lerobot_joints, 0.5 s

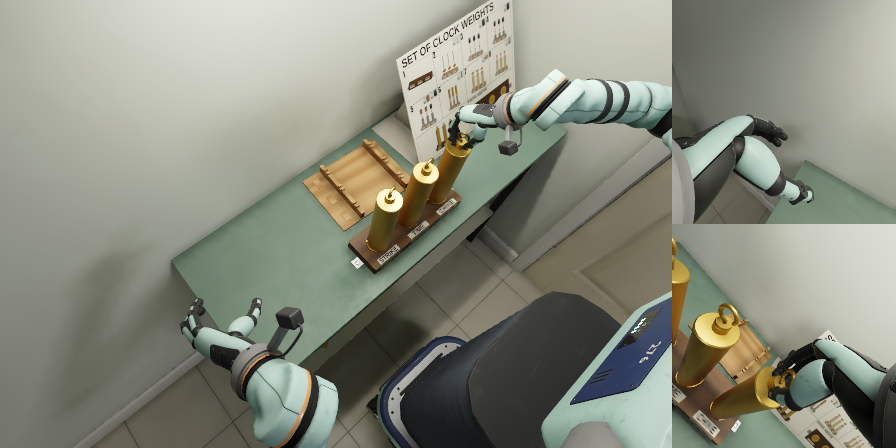R joints 50 58 -39 122 78 -104 91, 480 -196 243, -1 0 -100, 100 6 -1, 10, tips 12 28 104, 20 50 105, 4 50 105. L joints 9 59 9 135 59 -93 134, 468 350 322, 63 -44 -64, -58 -82 0, 66, tips 13 0 105, 20 -79 106, 5 -79 105. Torso joints 282. Base. Camera 265 337 866, 34 -31 -89, -65 -76 2
{"right_j1.pos": 49.8, "right_j2.pos": 58.3, "right_j3.pos": -38.5, "right_j4.pos": 122.4, "right_j5.pos": 78.4, "right_j6.pos": -104.2, "right_j7.pos": 90.9, "right_grip.pos": 12, "right_thumb_x.pos": 11.9, "right_thumb_y.pos": 27.7, "right_thumb_z.pos": 103.9, "right_index_x.pos": 20.5, "right_index_y.pos": 50.5, "right_index_z.pos": 105.0, "right_middle_x.pos": 3.5, "right_middle_y.pos": 49.9, "right_middle_z.pos": 104.9, "left_j1.pos": 8.5, "left_j2.pos": 58.9, "left_j3.pos": 9.2, "left_j4.pos": 134.9, "left_j5.pos": 59.0, "left_j6.pos": -92.7, "left_j7.pos": 134.3, "left_grip.pos": 82, "left_thumb_x.pos": 12.5, "left_thumb_y.pos": 0.0, "left_thumb_z.pos": 104.9, "left_index_x.pos": 19.9, "left_index_y.pos": -78.9, "left_index_z.pos": 105.7, "left_middle_x.pos": 5.3, "left_middle_y.pos": -79.0, "left_middle_z.pos": 105.2, "t1.pos": 282.2, "forward.pos": 0.0, "left.pos": 0.0, "turn_left.pos": 0.0}

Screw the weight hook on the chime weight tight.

{"right_j1.pos": 53.6, "right_j2.pos": 56.8, "right_j3.pos": -42.9, "right_j4.pos": 122.8, "right_j5.pos": 80.0, "right_j6.pos": -115.1, "right_j7.pos": 110.0, "right_grip.pos": 15, "right_thumb_x.pos": 12.0, "right_thumb_y.pos": 25.9, "right_thumb_z.pos": 104.2, "right_index_x.pos": 20.8, "right_index_y.pos": 52.1, "right_index_z.pos": 105.1, "right_middle_x.pos": 3.3, "right_middle_y.pos": 51.2, "right_middle_z.pos": 104.9, "left_j1.pos": 8.4, "left_j2.pos": 58.9, "left_j3.pos": 9.3, "left_j4.pos": 135.0, "left_j5.pos": 59.1, "left_j6.pos": -92.8, "left_j7.pos": 134.4, "left_grip.pos": 82, "left_thumb_x.pos": 12.4, "left_thumb_y.pos": -0.1, "left_thumb_z.pos": 104.9, "left_index_x.pos": 19.9, "left_index_y.pos": -78.7, "left_index_z.pos": 105.7, "left_middle_x.pos": 5.2, "left_middle_y.pos": -78.9, "left_middle_z.pos": 105.3, "t1.pos": 282.2, "forward.pos": 0.0, "left.pos": -0.1, "turn_left.pos": 0.0}
